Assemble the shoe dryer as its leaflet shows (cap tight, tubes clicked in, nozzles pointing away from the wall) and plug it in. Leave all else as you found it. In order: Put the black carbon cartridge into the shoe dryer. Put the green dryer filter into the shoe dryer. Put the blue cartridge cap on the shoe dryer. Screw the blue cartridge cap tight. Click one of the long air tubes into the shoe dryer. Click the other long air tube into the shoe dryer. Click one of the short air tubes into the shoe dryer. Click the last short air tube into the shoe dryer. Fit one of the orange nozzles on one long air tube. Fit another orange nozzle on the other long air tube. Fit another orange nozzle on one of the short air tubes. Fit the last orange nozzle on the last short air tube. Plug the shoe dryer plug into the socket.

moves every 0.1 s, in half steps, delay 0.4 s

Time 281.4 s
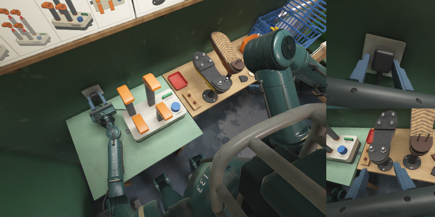C564 R597636347438564546560500580052e563569319 L417668344446490584584500554045e457680225

L502502500500502498500
L500500500500502498478
L498500500500500500500
hold
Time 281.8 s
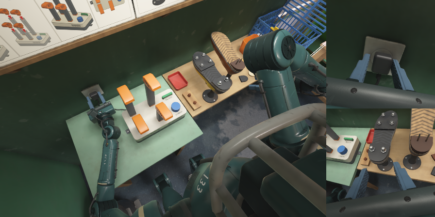C564 R597636347438564546560500580052e563569319 L417668343446503584584500554045e449675223

hold
hold
hold
hold
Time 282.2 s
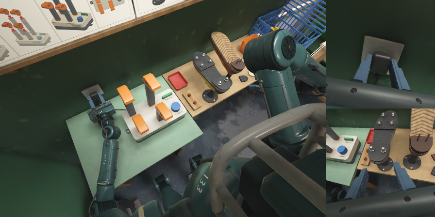C564 R597636347438564546560500580052e563569319 L418668343447503585585500553035e449675223

hold
L494500501
L493500505
L489500509
L487500514
L484500516
L482500518
L480500522
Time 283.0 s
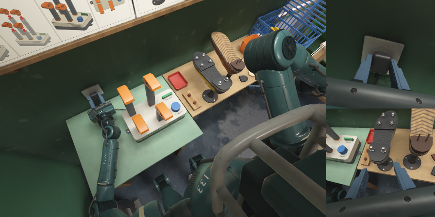C564 R597636347438564546560500580052e563569319 L418668343447503585585500553035e449675224

L479500527
L475500529
L496506504
hold
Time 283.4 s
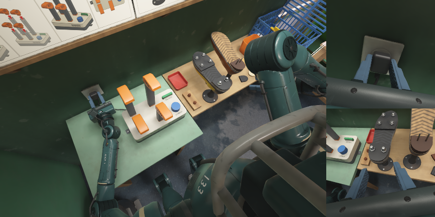C564 R597636347438564546560500580052e563569319 L418668344447503585585500553035e449675224

L499506506498500498500
hold
hold
hold
